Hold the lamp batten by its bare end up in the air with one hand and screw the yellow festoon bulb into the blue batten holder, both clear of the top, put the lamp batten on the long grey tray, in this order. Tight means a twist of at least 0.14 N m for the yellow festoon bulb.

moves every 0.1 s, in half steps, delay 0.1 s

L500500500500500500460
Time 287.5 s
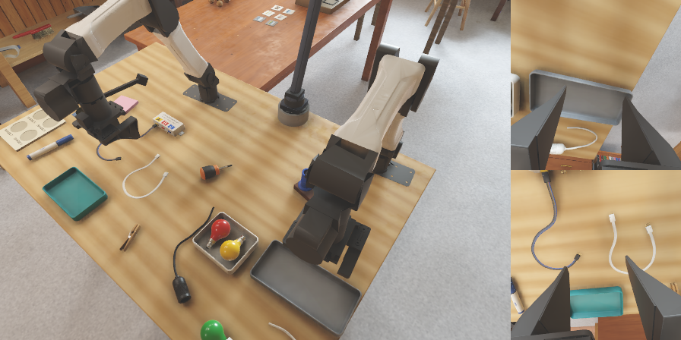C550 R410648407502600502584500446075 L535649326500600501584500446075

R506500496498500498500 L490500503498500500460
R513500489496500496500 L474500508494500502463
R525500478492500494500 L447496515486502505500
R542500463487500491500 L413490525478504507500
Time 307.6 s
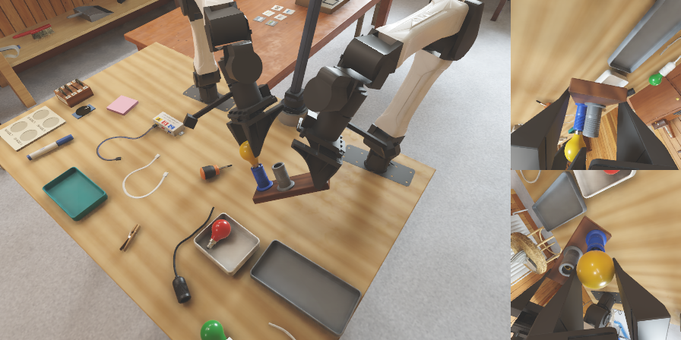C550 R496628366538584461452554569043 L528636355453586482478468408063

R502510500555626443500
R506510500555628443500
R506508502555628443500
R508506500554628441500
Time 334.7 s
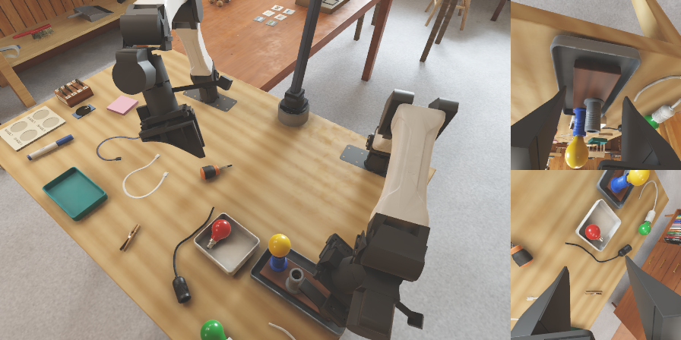C550 R469622364525585454520449417074 L533660300456588520442489420075

L517424489481500509500
L512458495488500505500
hold
L502488502
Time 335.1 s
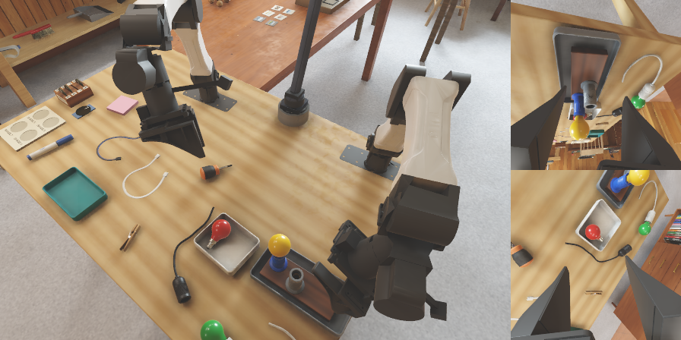C550 R469622364525585454520449417074 L536649298452587510442478421075

hold
hold
hold
hold
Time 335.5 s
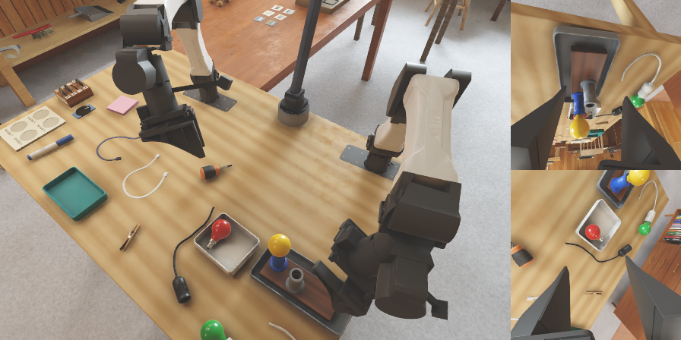C550 R469622364525585454520449417074 L536648298452587510442477421075

hold
hold
hold
hold
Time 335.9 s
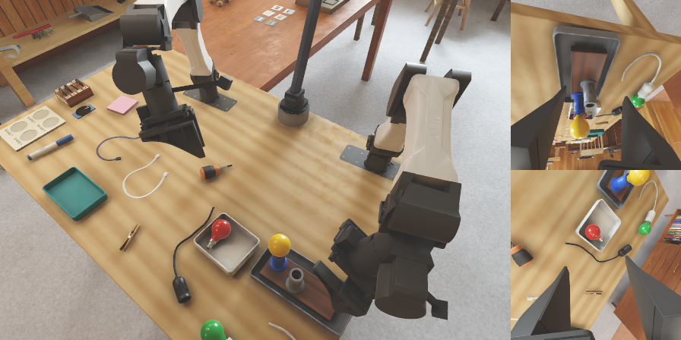C550 R469622364525585454520449417074 L536648298452587510442477421075

hold
hold
hold
hold
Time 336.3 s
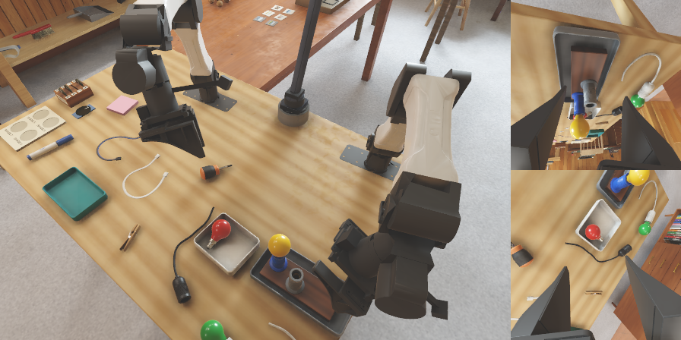C550 R469622364525585454520449417074 L536648298452587510442477421075

done
